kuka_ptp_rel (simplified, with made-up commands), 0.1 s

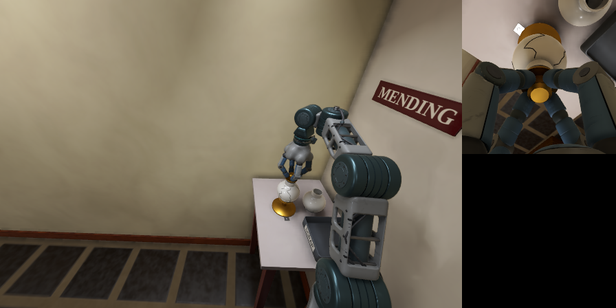R joints 35 -32 22 68 -49 90 -130, 590 -59 215, 0 0 -100, -100 7 0, 21, tips 0 -19 157, 20 0 157, 0 21 156, -20 0 156. Torso joints 500. Base. Camera 29 168 691, 83 5 -56, 6 -100 0

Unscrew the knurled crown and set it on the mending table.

PTP_REL {A1 -1.89, A2 2.44, A3 -0.99, A4 0.99, A5 1.11, A6 0.00, A7 -1.66}
GRIP(6.8)
